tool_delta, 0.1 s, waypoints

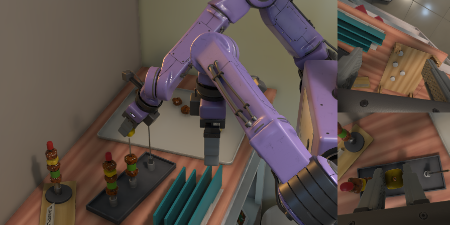R -134 871 1227, -45 84 30, 55 0 83, 30. L 73 687 903, 0 100 0, -11 0 -99, 94. Base. Camera 1089, -1 56 83, 100 3 0

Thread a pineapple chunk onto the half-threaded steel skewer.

R489500517500500500497 L500501499 B500500500
